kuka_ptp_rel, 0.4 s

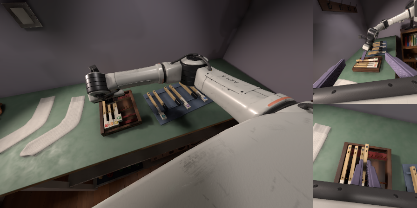R joints 80 10 -90 88 -134 84 85, 587 -4 81, 57 -6 -82, -10 -100 0, 11. L joints 5 51 26 92 -49 92 -72, 420 336 261, 30 -95 -12, -95 -28 -13, 128. Torso joints 333. Base. Head -27 50. Camera 139 -35 497, 57 -29 -77, -45 -89 0

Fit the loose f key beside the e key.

R: PTP_REL {A1 -0.35, A2 0.06, A3 -0.22, A4 0.18, A5 -0.35, A6 -0.13, A7 0.30}
R: GRIP(0.1)
